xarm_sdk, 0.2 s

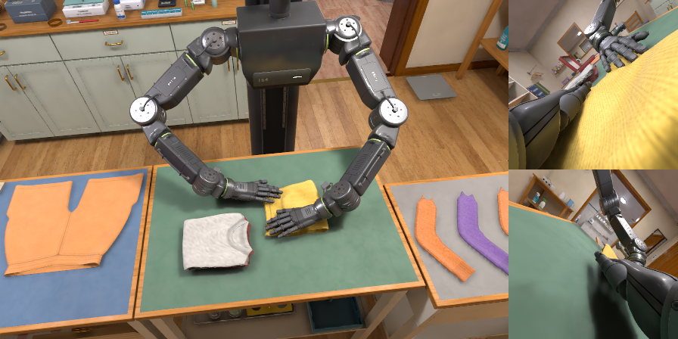R 440 -122 771, 2 37 -93, 6 93 37, 24, tips 46 87 63, 22 118 84, 4 129 85, -14 122 82, -34 104 70. L 562 -29 777, 5 -34 -94, -13 93 -35, 25, tips 46 -87 62, 22 -121 81, 4 -129 86, -15 -122 82, -34 -103 71. Base. Camera 1081 -155 1695, -64 3 -77, 9 100 -4
right.set_servo_cartesian([439.8, -121.7, 771.1, 158.0, -0.3, 176.6])
right.set_gripper_position(253)
right.move_thumb(46.4, 87.1, 62.5)
right.move_index(21.8, 118.3, 84.4)
right.move_middle(3.6, 129.1, 85.4)
right.move_ring(-14.4, 121.8, 81.8)
right.move_little(-33.7, 104.3, 70.5)
left.set_servo_cartesian([562.5, -28.9, 776.8, -159.7, 0.0, -171.7])
left.set_gripper_position(263)
left.move_thumb(46.3, -87.1, 62.5)
left.move_index(22.4, -120.7, 81.1)
left.move_middle(3.5, -128.6, 85.7)
left.move_ring(-14.8, -122.0, 81.6)
left.move_little(-33.6, -103.4, 71.2)
base.move(0.0, 0.0, 0.0)

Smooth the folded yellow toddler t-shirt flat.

right.set_servo_cartesian([440.7, -122.2, 765.4, 158.0, -0.4, 176.1])
right.set_gripper_position(251)
right.move_index(22.8, 118.2, 84.4)
right.move_middle(3.7, 128.5, 85.9)
right.move_ring(-14.5, 121.0, 82.7)
right.move_little(-34.1, 104.2, 70.9)
left.set_servo_cartesian([562.2, -29.0, 770.0, -159.7, 0.0, -171.7])
left.set_gripper_position(265)
left.move_thumb(46.4, -87.2, 62.4)
left.move_index(22.3, -120.1, 81.5)
left.move_middle(3.6, -127.8, 86.4)
left.move_ring(-15.3, -121.3, 82.1)
base.move(0.0, 0.1, 0.0)
